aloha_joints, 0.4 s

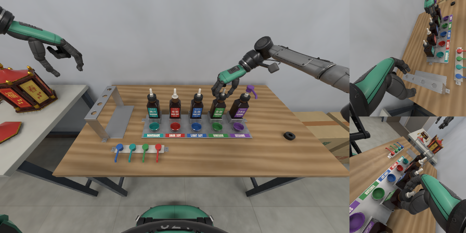R joints 95 42 -90 58 126 -82 -81, 577 -227 180, 0 0 -100, -8 100 0, 33, tips 15 24 124, 25 71 125, 7 72 125, -10 40 61, -21 39 55. L joints 121 72 -98 83 117 -76 -34, 521 369 333, -1 0 -100, -68 73 0, 52, tips 15 -13 124, 24 -80 125, 6 -80 125, -10 -40 66, -22 -39 60. Torso joints 266. Base. Head 0 41. Camera 128 0 519, 68 0 -73, 0 -100 0
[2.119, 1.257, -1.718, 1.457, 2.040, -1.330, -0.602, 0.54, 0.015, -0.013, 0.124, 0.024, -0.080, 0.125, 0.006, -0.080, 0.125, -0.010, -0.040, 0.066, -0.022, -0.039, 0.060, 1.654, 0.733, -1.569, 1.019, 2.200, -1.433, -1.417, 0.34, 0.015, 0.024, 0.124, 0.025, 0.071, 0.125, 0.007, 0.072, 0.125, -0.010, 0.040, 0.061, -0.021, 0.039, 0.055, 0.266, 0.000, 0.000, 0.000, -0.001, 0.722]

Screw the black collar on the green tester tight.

[2.121, 1.256, -1.717, 1.455, 2.040, -1.333, -0.601, 0.55, 0.015, -0.013, 0.124, 0.023, -0.080, 0.125, 0.006, -0.080, 0.125, -0.010, -0.041, 0.066, -0.021, -0.039, 0.060, 1.757, 1.013, -1.709, 1.526, 1.890, -0.908, -0.454, 0.19, 0.019, 0.060, 0.110, 0.022, 0.052, 0.119, 0.006, 0.052, 0.117, -0.010, 0.040, 0.058, -0.021, 0.040, 0.052, 0.265, 0.000, 0.000, 0.000, -0.001, 0.722]
